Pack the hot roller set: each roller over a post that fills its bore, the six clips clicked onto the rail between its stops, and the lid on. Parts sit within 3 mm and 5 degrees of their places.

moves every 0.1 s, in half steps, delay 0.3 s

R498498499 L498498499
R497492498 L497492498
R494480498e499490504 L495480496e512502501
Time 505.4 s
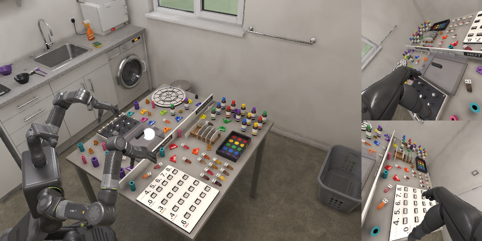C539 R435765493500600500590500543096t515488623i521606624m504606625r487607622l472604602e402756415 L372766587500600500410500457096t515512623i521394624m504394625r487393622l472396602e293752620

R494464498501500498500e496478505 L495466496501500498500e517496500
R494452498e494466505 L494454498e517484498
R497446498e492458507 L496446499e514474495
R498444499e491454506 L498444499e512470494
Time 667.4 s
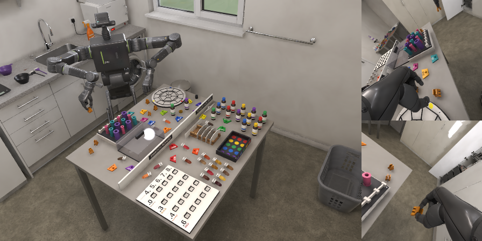C539 R325788644500600502439501421004t515534624i516561625m507545564r490542557l478542552e268726692 L415802709500600500537500593020t515477624i515429626m506456574r490460566l478461560e473734789

R588534465501496498500r500500499 L491532502500538500500
R579532467i502487496 L492530500498536499500
R561526473498498499500 L494516500498524499500
R544518481498498499500 L496504501
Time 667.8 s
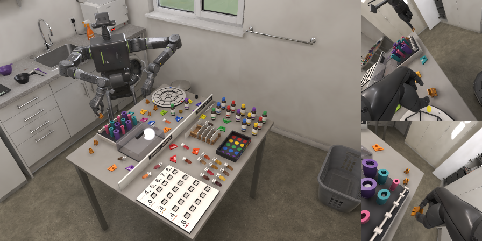C539 R343795637501600502441502419003t515535624i516560625m507545563r490543557l478542551e284730690 L414808709500600501557500582020t515477624i515429626m506456574r490460566l478461560e473734787

R521506491
Rt501508498i502491497
R496498501t501504499i501494498
Rm499500501r500500501
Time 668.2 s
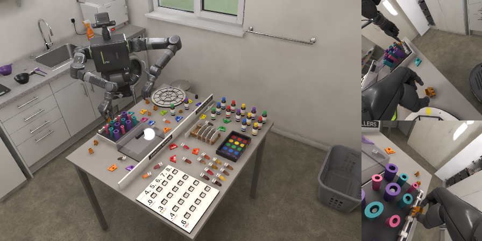C539 R356800632501600502442502419003t515535623i515561625m507545563r490543556l478542551e302737691 L414812709500600500568500573020t515477624i515429626m506456574r490460566l478461560e473735784

Ri500495499l501500501
hold
hold
L497496503
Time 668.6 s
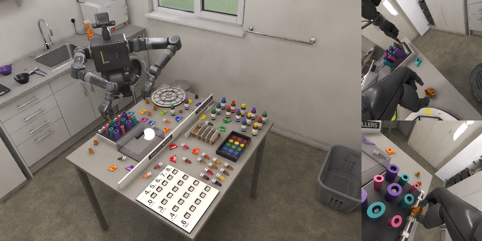C539 R355800631501600502442502419004t516534624i516560625m506545564r490543556l478542551e302737691 L413812709500600500568500573020t515477624i515429626m506456574r490460566l478461560e473735784

hold
hold
hold
R496500501498496501500
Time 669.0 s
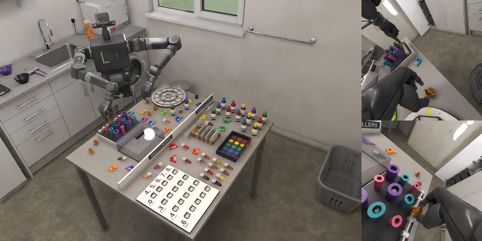C539 R356800632501600502442502419004t516534624i515561626m506545564r490543557l479542552e302737691 L414812709500600500568500573020t515477624i515429626m506456574r490460566l478461560e473735785

R496502501495494503500
R496510501
R498518501
R498522501500498500500
R498518501
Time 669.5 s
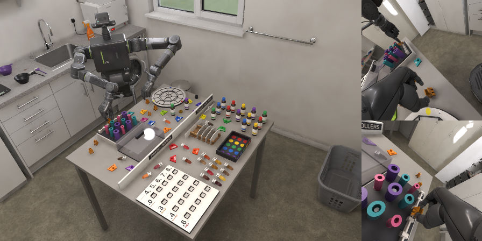C539 R355801631499600500444499417004t516534624i515561626m506545564r490543557l479542552e301737691 L414812709500600500568500573020t515477624i515429626m506456574r490460566l478461560e473735785

R496522501
R498528501
R498534501t500506499i501493498m500500501r500499501
R498540501t500507498i501492497r499500500
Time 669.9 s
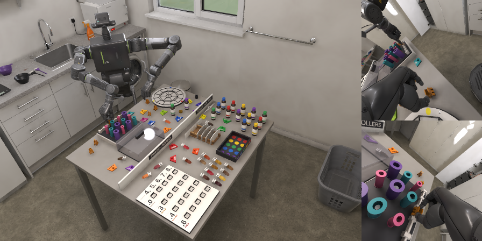C539 R355805631499600500445499417004t516534624i515561626m506545564r490543557l479542552e301739691 L414812709500600500568500573020t515477624i515429626m506456574r490460566l478461560e473735785

R498540501t501509497i502491497m500500499
R498536501t501511497i502490497r500501499l500500499
R498518501t501512497i502488497r500500499
R498500501t501514496i502487496
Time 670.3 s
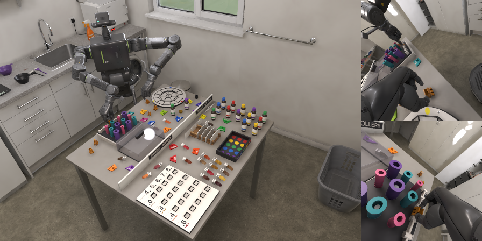C539 R355806631500600498445498417004t515533624i516560625m506545565r490543558l479541552e302740691 L413811710500600500568500573020t515477624i515429626m506456574r490460566l478461560e473735784

R498496501r500500499
hold
R498498501
L497498503
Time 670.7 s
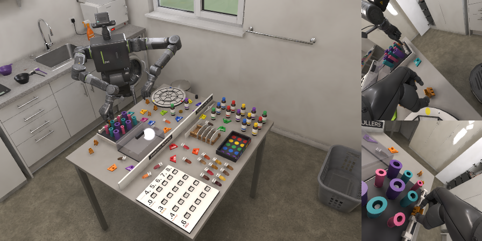C539 R355806631499600499445499417004t516533624i516559625m506545563r490543557l478541551e302740691 L413812709500600500568500573020t515477624i515429626m506456574r490460566l478461560e473736784

hold
Rt500507498i501493498 L498504501t500495500i500506500
R498496501t500499500i500499500 L496510501500496500500
Ri500501500e502498501 L496520501500494500500t500495500i500507499e501518498
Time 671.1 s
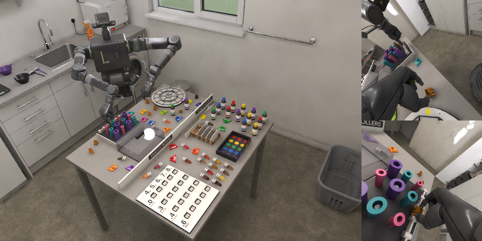C539 R355806631499600500445499417004t516533624i516559625m506545563r490543556l478541551e302740691 L414812709500600500568500573020t515477624i515429626m506456574r490460566l478461560e473735784

Rt500498500i500502500 L496530501t500496500i501507499e501522496
R498488501t500498500i500502500 L499528502t500496500i501506500e499520496
R498472501t500498500i500503500 Lt500496500
R488456507500498500500t500498500i500503500m500500501r500500501 Lt500496500i500504500
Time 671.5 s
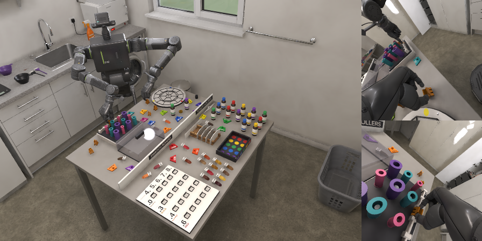C539 R355806631499600500445499417006t516531624i516561625m506545563r490543556l478541551e302739691 L413815709500600500566500575011t515472624i515436625m506457574r490460566l478461560e473737784

R473450518500496500500m500499505r500498504l500499504 Lt500497499i500503499r500500499
R451450528500490500500t500499500i500502500m500499504r500499503l500499503 Lt501492498i501509497m500500498r500500497l501500498
R431456542500484500500t500499501m500499507r500498507l501498506 Lt501487496i502513495m500500497
R417466548501482498500r500499505 Li502513495m500500497r500500497l501500497
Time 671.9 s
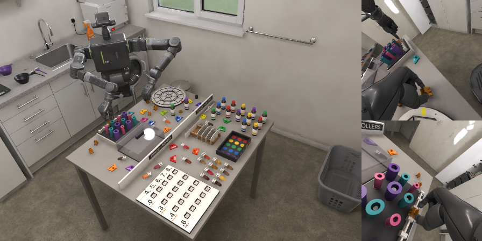C539 R353798633499600500446499416010t515529624i516565625m506544565r490542557l478541552e297734690 L413818709500600500566500575006t515470625i516440626m506457574r490460566l478461560e473739784

R411472553502480499500t500499500m500500505r500499505l501499504 Lt501486496i502513496m500500497r500500497
R411478553502480501500i499500500l500500502 L496484499i502513496m500500497r500500497l500500497
R411482555502480501500m500500502r500500502 L495460497m500500497r500500497
R413486554502482501500m500500502l500500501 L485438486m500500497r500500497l500500498
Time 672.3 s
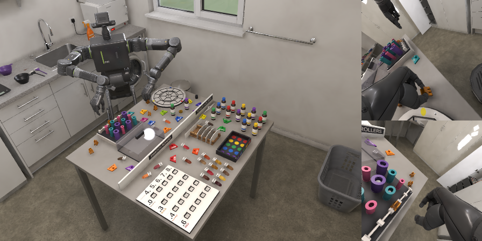C539 R340792640500600499455499411011t515528625i516566625m506543571r490540564l479539558e281728690 L413818709500600500566500575005t515469624i516442625m507456571r490460563l479461557e473739784

R421490549500482500500 L471428468500498500500m500500497r500500497l500499498
R433492540500484500500m500501501 L457430445500496500500e480464437
R444494531502488501500e437496533 L445444427500496500500m500500497r500499498l500499498
R464496519502492501500 L436462421501496498500
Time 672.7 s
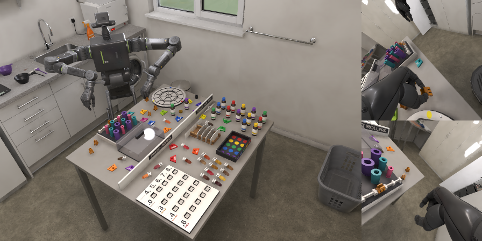C539 R320788653500600499469499405012t515528624i515566626m506543574r490540566l479539559e252725697 L410807705500600500566500575005t515468624i516442625m507456567r490460559l479460554e472736782

R485496509 L433474416500494500500
R497500503 L433488416500494500500m500499498r499499499l500499499
L436492415
L433496416498496499500
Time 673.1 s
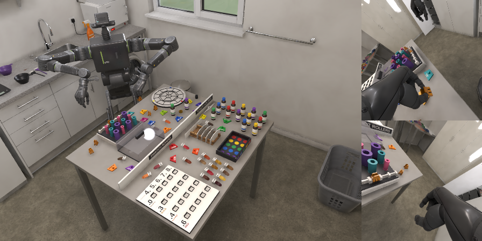C539 R312787657500600500476500403012t515528624i515566626m506544574r490540566l479539560e243724702 L398799689500600501563500578005t515468624i516442625m507456565r491459557l479459552e464729763

L433500418498494499500r500498499e431498418
L433504418498494501500e427504423
L438506422498496501500e429514432
L449508435498496499500e434514443
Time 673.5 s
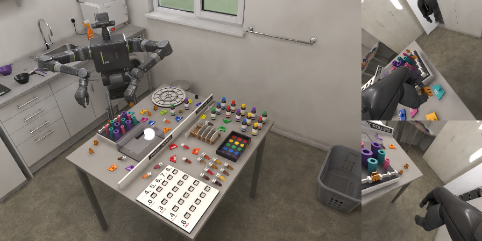C539 R312787657500600500476500403012t515528624i515566626m506544574r490540566l479539560e243724702 L386798673500600501561499579005t515468624i516442625m507455563r490458556l478458551e455729748

L462506449498496499500
L477504469
L491500487
hold
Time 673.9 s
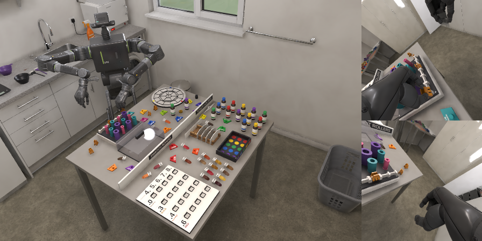C539 R312788657500600500476500403012t515528624i515566626m506544574r490540566l479539560e243724702 L373800657500600501558499581005t515468624i516442625m507455563r490457556l478458551e438731732

hold
hold
hold
hold
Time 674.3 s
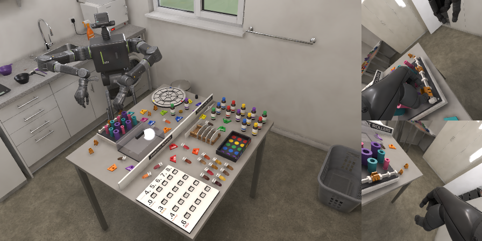C539 R312787657500600500476500403012t515528624i515566626m506544574r490540566l479539560e243724702 L371800655500600500558500582005t515468624i516442625m507455563r490457556l478458551e436732731

hold
R503498503 L503498503
hold
L503498503
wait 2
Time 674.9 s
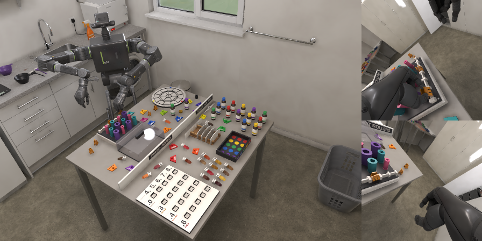C539 R312788657500600500476500403012t515528624i515566626m506544574r490540566l479539560e243724702 L371800655500600500558500582005t515468624i516442625m507455563r490457556l478458551e436732731

L500500500499502502500
L500504500499504504500
L502512501
L501518502
L501520502
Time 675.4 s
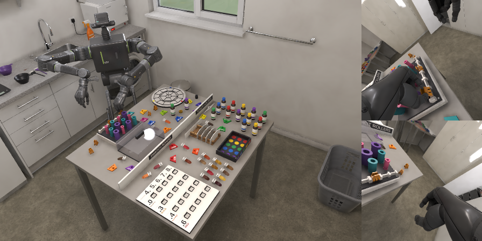C539 R312788657500600500476500403012t515528624i515566626m506544574r490540566l479539560e243724702 L372801654499600500559501581005t515468624i516442625m507455563r490457556l478458551e437733731

L499520502
L501522502
L501526502
L501534504
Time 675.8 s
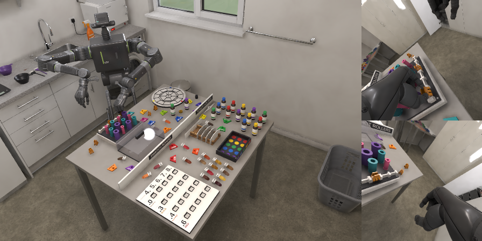C539 R312788657500600500476500403012t515528624i515566626m506544574r490540566l479539560e243724702 L372805654498600500559501581005t515468624i516442625m507455563r490457556l478458551e437736731

L501540504
R501500498 L503542505
L501536504
L501520504
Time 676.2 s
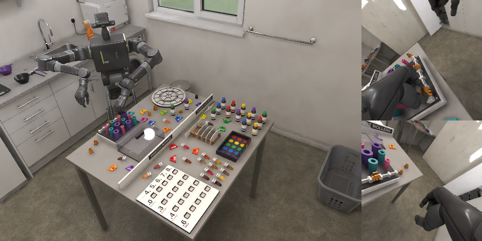C539 R312787658500600500476500403012t515528624i515566626m506544574r490540566l479539560e243724702 L372806654498600498559503581005t515469624i516443625m507455563r490457556l478458551e436737730

L503504505e501492502
L503500505
L501500504
hold
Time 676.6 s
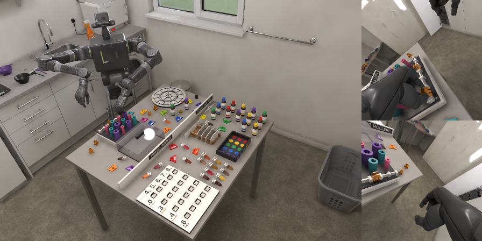C539 R312787658500600500476500403012t515528624i515566626m506544574r490540566l479539560e243724702 L372806654498600498559502581004t515468624i516443625m507455563r490457556l478458551e436737730

hold
L501500504t500493498i501506498
L501498504t500501500i500501500
Li500499500
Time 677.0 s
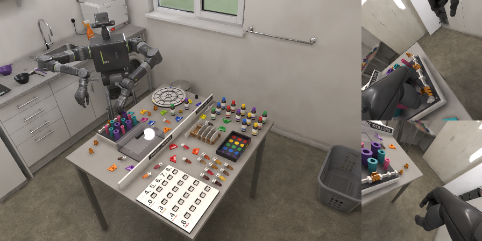C539 R312788657500600500476500403012t515528624i515566626m506544574r490540566l479539560e243724702 L372806654498600500559501581005t515469624i516443625m507455563r490457556l478458551e436736730

L501496502t500502500i500499500
L501482502t500502500i500498500
L503466505t501503500i500498500
L511448513500494500500t500503500i499497499
L523442523500484500500t500501500i499495500m500502503r500502504l500501501
L536446534500476500500m500503505l501502505e531446533
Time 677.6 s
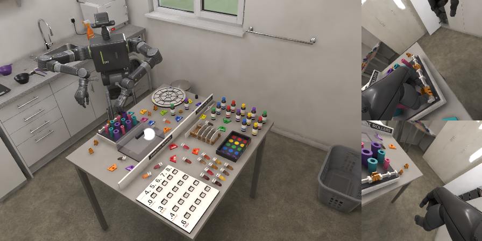C539 R312787657500600500476500403012t515528624i515566626m506544574r490540566l479539560e243724702 L372805654498600500559501581009t515471624i516440626m507455563r490457556l478458551e437735731

L546458543500470500500t500499500m500501507r500502507l500501504
L553468549501466498500i500499500r500500504l500501503
L553474549501466498500i500499500m500500504r500500504l500500502
L551482549502466499500m499500502r500500502
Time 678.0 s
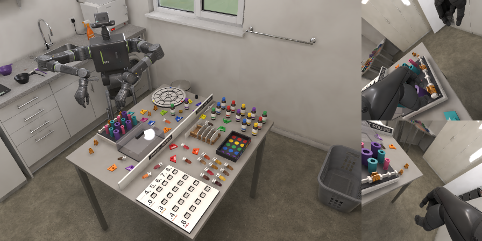C539 R312788657500600500476500403012t515528624i515566626m506544574r490540566l479539560e243724702 L377793659498600499549501587012t515473624i515435625m507458567r490459559l478460554e443724737

L550486546502468501500m499500502r500500502l500500502
L545488541502472501500m500500502r500500502e526484536
L534490534501476498500m500500502l500500502e518484527
L519494522501486498500r500501501l501500501e507488514
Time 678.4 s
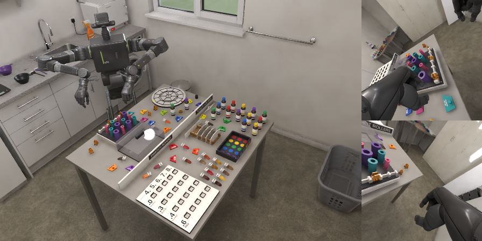C539 R312787657500600500476500403012t515528624i515566626m506544574r490540566l479539560e243724702 L387789668499600499529501596012t515473624i515434626m507457571r490459564l478460557e449720744

Lm500499501l501500501e503498505
Lm500499501
Ll500501501
hold
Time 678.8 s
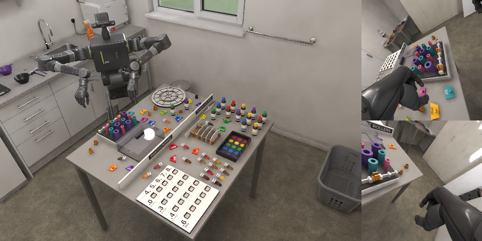C539 R312787657500600500476500403012t515528624i515566626m506544574r490540566l479539560e243724702 L394787674500600499512501599012t515473624i515433626m506458573r490459566l478460559e453717751

hold
hold
hold
L498498501
hold
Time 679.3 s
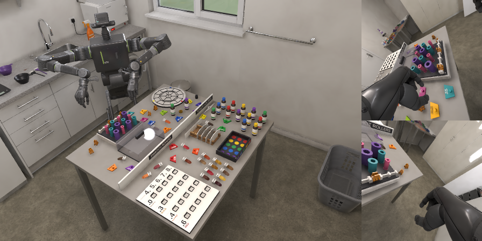C539 R312787657500600500476500403012t515528624i515566626m506544574r490540566l479539560e243724702 L394788674500600500512500599013t515473624i515433626m506457574r490460566l478461560e453717751

hold
hold
B503498500
B512494500
B524487500
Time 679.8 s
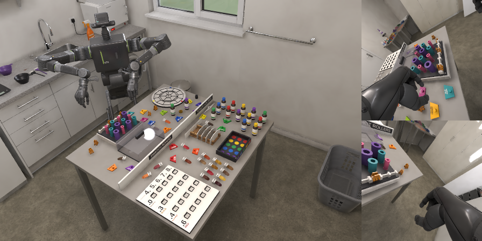C539 R312787657500600500476500403012t515528624i515566626m506544574r490540566l479539560e243724702 L394788674500600500513500599013t515473624i515433626m506457574r490460566l478461560e453717750

B535480500
B544475500
B552471500
B554470500
